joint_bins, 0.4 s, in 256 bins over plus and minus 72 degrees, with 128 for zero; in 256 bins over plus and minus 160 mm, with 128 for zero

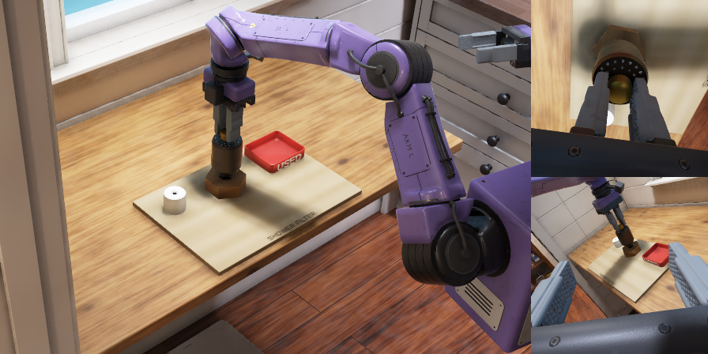R joints 151 77 47 129 -2 -29 141, 447 -104 289, 35 93 -10, 89 -36 -26, 94. L joints 142 -6 -28 73 49 -90 105, 574 360 150, 0 0 -100, -97 -24 0, 24. Torso joints 626. Base. Camera -666 1014 1095, 69 -41 -60, -48 -88 5

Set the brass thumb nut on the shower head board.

128 128 128 128 128 128 128 255 129 128 128 126 128 125 134 34 128 128 128 128
